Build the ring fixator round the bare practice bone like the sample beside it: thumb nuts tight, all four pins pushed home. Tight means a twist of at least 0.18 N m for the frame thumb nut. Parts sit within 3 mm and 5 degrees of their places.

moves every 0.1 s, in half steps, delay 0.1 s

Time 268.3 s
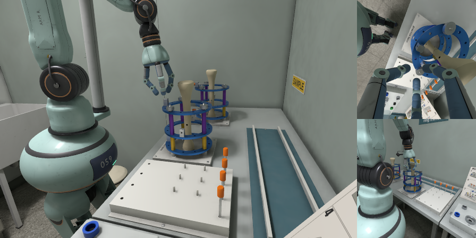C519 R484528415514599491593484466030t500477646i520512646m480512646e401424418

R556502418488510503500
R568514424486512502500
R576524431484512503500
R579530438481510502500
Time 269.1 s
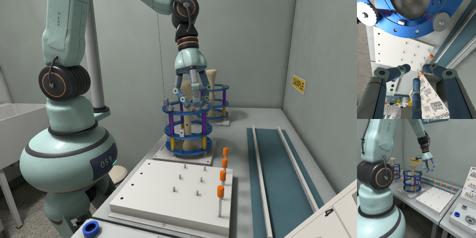C519 R513537384506595469588480456030t500477646i520512646m480512646e439433413

R568564457475508503500
R558570464475508503500
R543572475478506501500
R527564487483504501500
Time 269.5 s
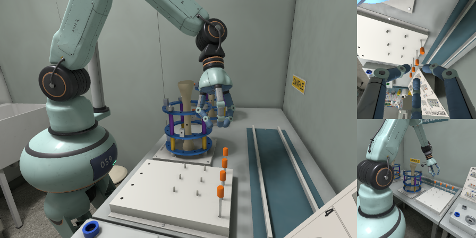C519 R527550375500588453585475454030t500477646i520512646m480512646e459444412

R512546497487504500500
R504528500491502500500
R500512500
R500504500
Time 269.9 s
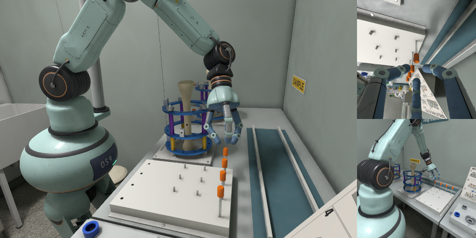C519 R529559373498584446585472454030t500477646i520512646m480512646e465449412

hold
hold
hold
R501508502496500500500
R500516504494500501500
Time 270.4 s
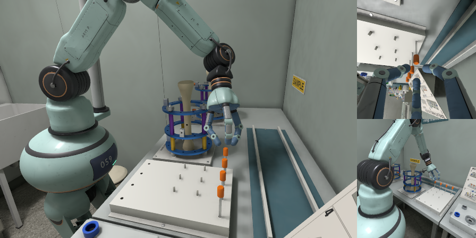C519 R529559373499583445585471455030t500477646i520512646m480512646e465450413

R500524504496500500500
R499528503
R499524503
R500514500
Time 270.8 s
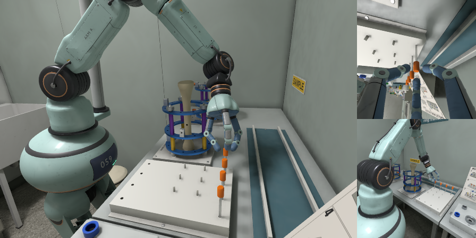C519 R529565374499582443584470455030t500477646i520512646m480512646e468452413

R500506500
hold
hold
Rt500511500i490494500m510494500
hold
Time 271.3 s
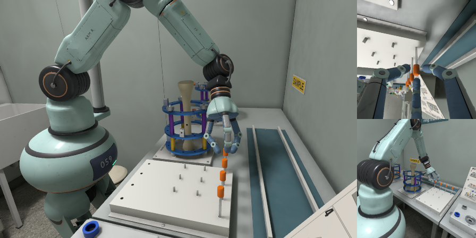C519 R529565374499582443584470455030t500477646i519512646m480512647e468453413

Rt500506500i495497500m505497500
Rt500504498i494496497m506496497
Rt500508495i489493493m511494493
Rt500512493i484490490m516491490
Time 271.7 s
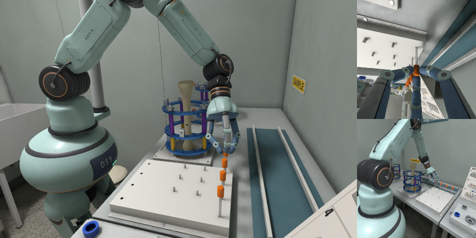C519 R529565374499582443584470455012t500486646i512508646m488507646e468453413

Rm514492491
Rt500509496i488492493m510494494
Ri489493494
Rt500508496
hold
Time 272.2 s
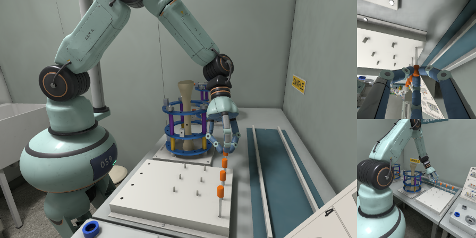C519 R529565374499582443585470455010t500486645i511507646m490506645e468453413

R500492500
R500478500
R499468503
R496462502498500501500
R495462503
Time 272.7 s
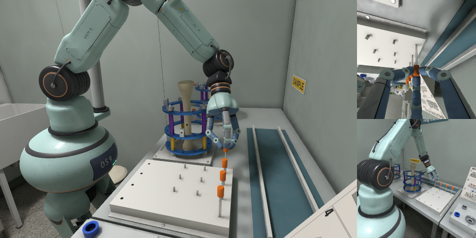C519 R529560374499582443585470456010t500486645i511507646m490506645e465450414

R491472504
R490482502
Ri489492493m509494495
hold
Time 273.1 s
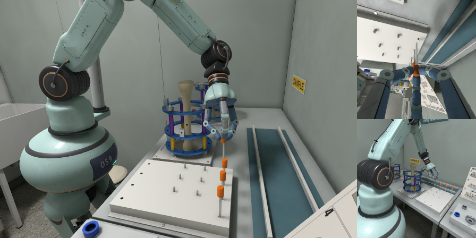C519 R527555375499582443585470456010t500486645i511507646m490506645e462447414

hold
R501484502
R503466505
R510450517500498500500
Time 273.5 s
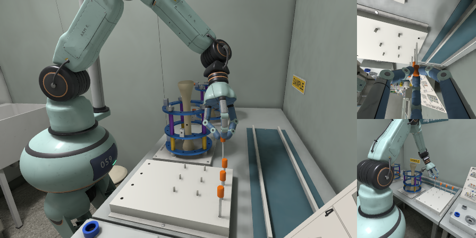C519 R527554375499582443585470456010t500486645i511507646m490506645e462447414

R518440534498498501500
R527444558496494502500
R533452584495490504500
R530462596494488505500
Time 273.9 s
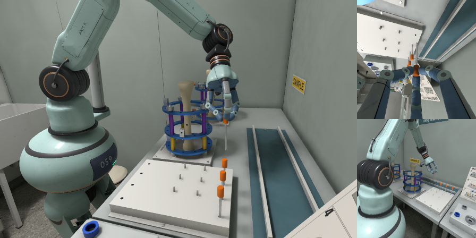C519 R532541385500581441586470459010t500486645i511507646m490506645e459444420

R526466603492486506500
R519468606490482507500t500511495i488490492m511493494
R511468608489478510500t500509496i490491494m509494495
R503466605487476510500t500510495i489491493m510494494
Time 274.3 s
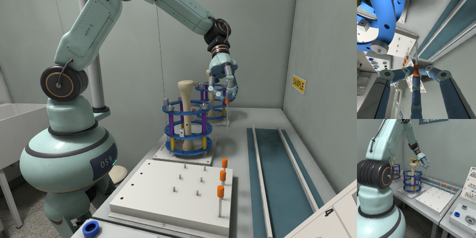C519 R537533407504577436592473472010t500486646i511507646m490505645e459445431

R499466605485474511500t500509496i490492494m509495495
R493466607483472515500
R488470605480470518500t500511495i488491492m510493494
R482474606476468520500t500513494i486490491m512492493
